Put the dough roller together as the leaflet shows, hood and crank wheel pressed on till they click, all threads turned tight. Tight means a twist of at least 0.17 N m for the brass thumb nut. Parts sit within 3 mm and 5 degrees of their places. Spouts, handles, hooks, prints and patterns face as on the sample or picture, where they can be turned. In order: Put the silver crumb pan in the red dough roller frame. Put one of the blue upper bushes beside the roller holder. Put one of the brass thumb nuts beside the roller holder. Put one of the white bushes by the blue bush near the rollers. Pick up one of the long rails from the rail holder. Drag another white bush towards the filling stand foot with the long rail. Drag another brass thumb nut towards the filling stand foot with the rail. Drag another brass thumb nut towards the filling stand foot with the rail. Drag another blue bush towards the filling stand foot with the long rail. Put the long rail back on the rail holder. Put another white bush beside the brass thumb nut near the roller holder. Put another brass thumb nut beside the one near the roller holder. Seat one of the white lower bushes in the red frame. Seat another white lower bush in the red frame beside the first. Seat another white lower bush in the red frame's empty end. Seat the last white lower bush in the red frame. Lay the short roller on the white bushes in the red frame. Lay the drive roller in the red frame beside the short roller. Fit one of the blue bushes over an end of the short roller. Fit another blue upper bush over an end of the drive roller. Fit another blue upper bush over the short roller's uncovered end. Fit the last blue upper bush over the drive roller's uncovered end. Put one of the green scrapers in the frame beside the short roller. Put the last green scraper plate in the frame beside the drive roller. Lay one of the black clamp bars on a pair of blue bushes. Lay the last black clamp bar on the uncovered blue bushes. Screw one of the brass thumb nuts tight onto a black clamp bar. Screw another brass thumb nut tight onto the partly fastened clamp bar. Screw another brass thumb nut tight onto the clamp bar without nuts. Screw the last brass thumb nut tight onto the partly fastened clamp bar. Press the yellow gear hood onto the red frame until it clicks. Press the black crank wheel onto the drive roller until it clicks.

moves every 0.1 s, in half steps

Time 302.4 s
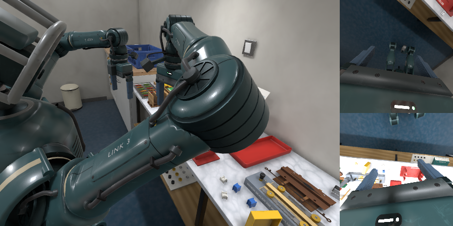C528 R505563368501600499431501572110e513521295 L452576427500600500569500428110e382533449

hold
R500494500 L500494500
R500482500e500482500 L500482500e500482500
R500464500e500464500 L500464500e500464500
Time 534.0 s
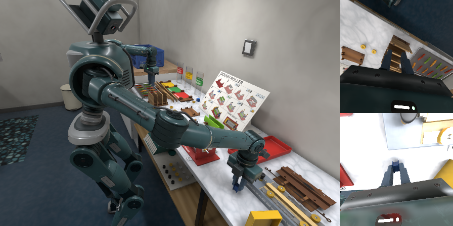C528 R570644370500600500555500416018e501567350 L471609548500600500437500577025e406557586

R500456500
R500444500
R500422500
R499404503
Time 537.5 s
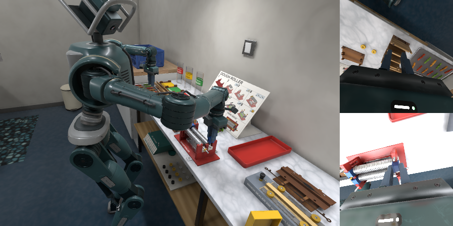C528 R551623417502600500542499409018e507557357 L471609548500600500437500577025e406557586

hold
hold
hold
hold
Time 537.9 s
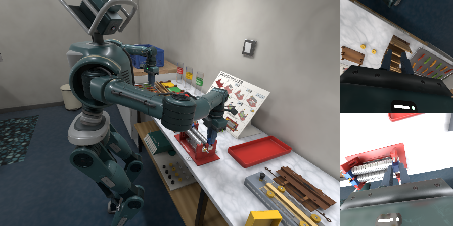C528 R551625417501600500542499409018e507558357 L471609548500600500437500577025e406557586

R502510499
R502518499
R502524499
R502522499
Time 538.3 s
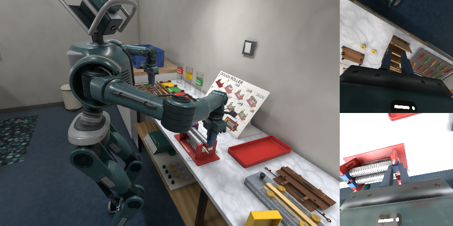C528 R551628417501600500542499409018e507559357 L471609548500600500437500577025e406557586

hold
hold
hold
hold
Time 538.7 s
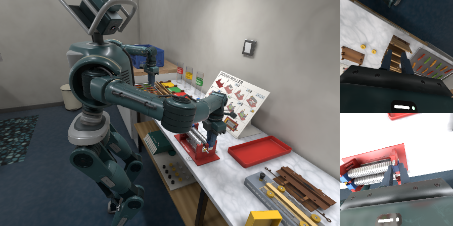C528 R551629417501600500542499409018e507559357 L471609548500600500437500577025e406557586

R502502499500500500510
R502502499500500500507
R500502500
hold
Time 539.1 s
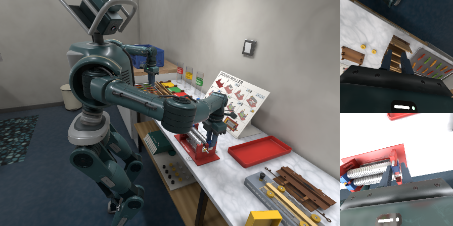C528 R551630417501600500542499409025e507560357 L471609548500600500437500577025e406557586

R498492501
R500480500
R500464500
R498450501
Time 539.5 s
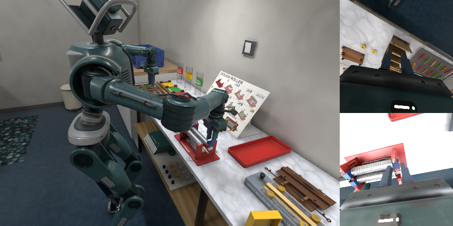C528 R551624417501600500542499409025e507558357 L471609548500600500437500577025e406557586

R497450499
R493462494
R480478482
R458486466
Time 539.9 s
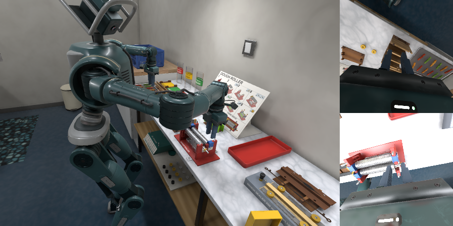C528 R548617415501600500542499409025e505555354 L471609548500600500437500577025e406557586

R432488446
R412490428e429492417
R399490419e411492411
R393488415e397494413
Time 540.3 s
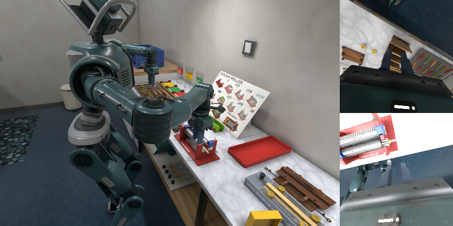C528 R529615399502600500542499409025e491553338 L471609548500600500437500577025e406557586

R390484414
R390482414500500504500
R400482420
R412484430
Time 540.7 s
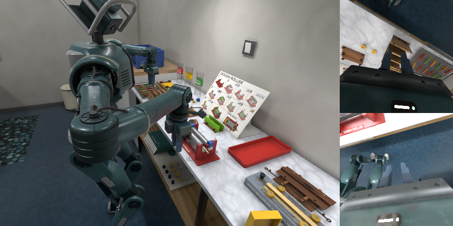C528 R508611382501600500542500409025e465554323 L471609548500600500437500577025e406557586

R435488447
R458492466
R477494481
hold
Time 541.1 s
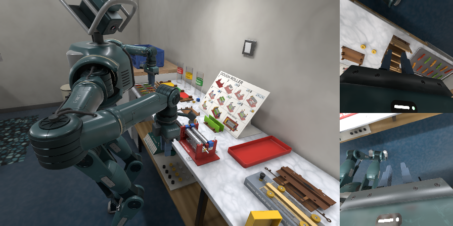C528 R499609376500600500542500409025e450555319 L471609548500600500437500577025e406557586

hold
hold
hold
B500500499
B500499493
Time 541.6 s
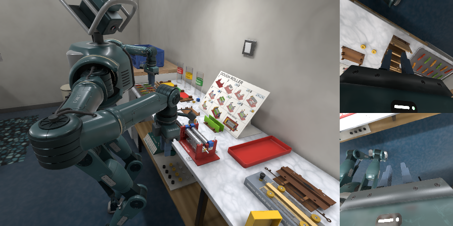C528 R499609376500600500542500409025e449555319 L471609548500600500437500577025e406557586

B499497481
B498495466
B498493452
B497492442
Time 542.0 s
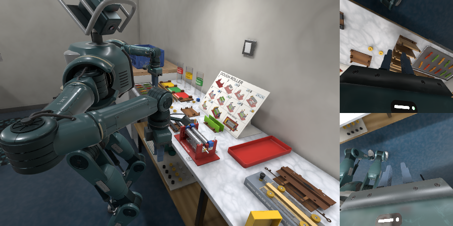C528 R492609367500600500533500406025e437555315 L479609541500600500444500583025e418557584

B497491434
B496490427
B496489424
B496489423
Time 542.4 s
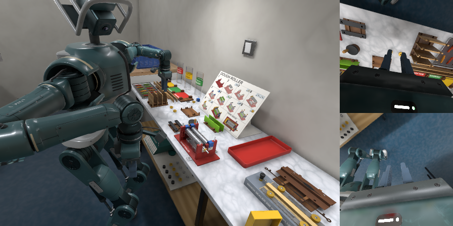C528 R472609349500600500513500401025e408555310 L495609523500600500462500593025e444557577

B496490425
B496491431
R499500501 B497492439
B497493449
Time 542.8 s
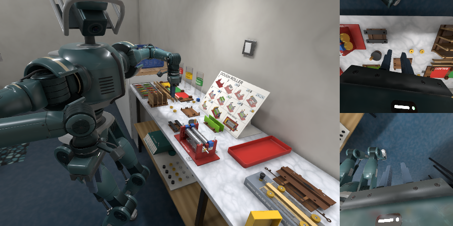C528 R449609336500600500493500400025e378555311 L507609501500600500482500598025e468557565

B498495461
B499496474
B500498489
hold
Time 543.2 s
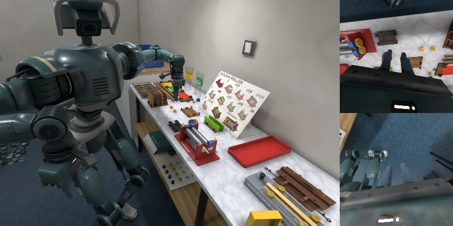C528 R439609332500600500484500401025e366555313 L511609492500600500490500600025e478557559

hold
hold
hold
hold
E506500
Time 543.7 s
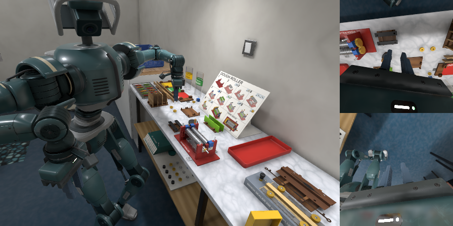C528 R439609332500600500484500401025e367555313 L511609492501600500490500599025e477557559

E524498
E553496
E586494
E617492
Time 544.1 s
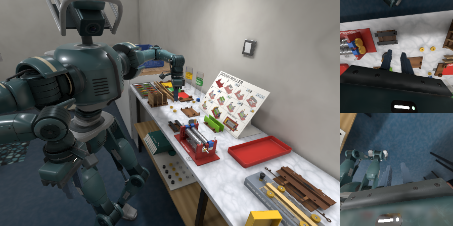C528 R439609332500600500484500401025e366555313 L511609492501600500490500599025e477557559

E640491
E653490
E655490
E646491
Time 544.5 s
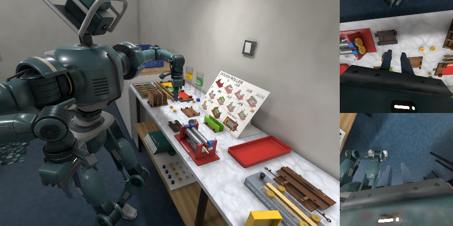C528 R439609332500600500484500401025e366555313 L511609492501600500490500599025e477557559

E626492
E598494
E563496
hold
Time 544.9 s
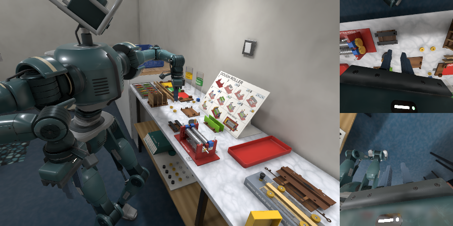C528 R439609332500600500484500401025e366555313 L511609492501600500490500599025e477557559

hold
hold
hold
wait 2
L504502512500492500500
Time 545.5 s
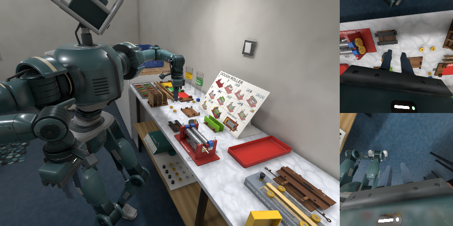C528 R439609332500600500484500401025e366555313 L511609492501600500490500599025e477557559

L510504527501480498500
L519510551499462497500
L527514570499448496500
L533514585499438496500
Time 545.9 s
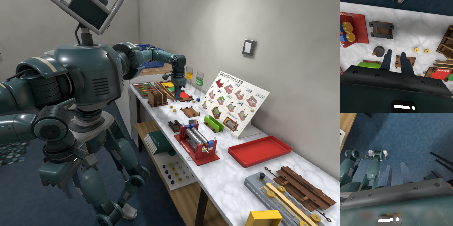C528 R439609332500600500484500401025e366555313 L515611502502600500466501594025e469559562

L537514590500432494500e444518511
L538514595498430493500e447518508
L536512594498430493508e456518504
L534510594497430495500e468514502
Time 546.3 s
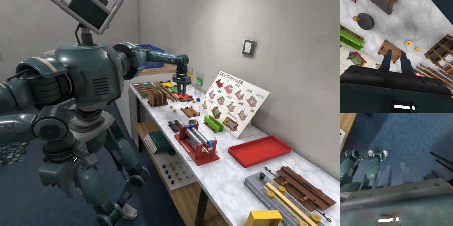C528 R439609332500600500484500401025e366555313 L522614521506600501425504566030e458563564

L537510592497430495500e478510501
L537508592498430493500e487504500
L537506592498430493500e492508499
L536502594496430492500
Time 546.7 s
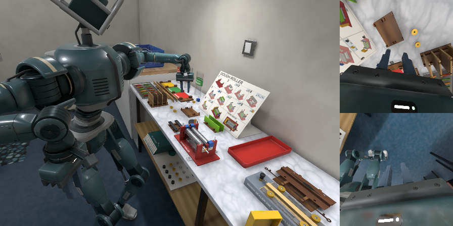C528 R439609332500600500484500401025e366555313 L530615541509600503402509520033e454565564

L536502594496432492500
L537508592496432492500
L535514585496436492500e515500499
L525524563497454495500e513506498
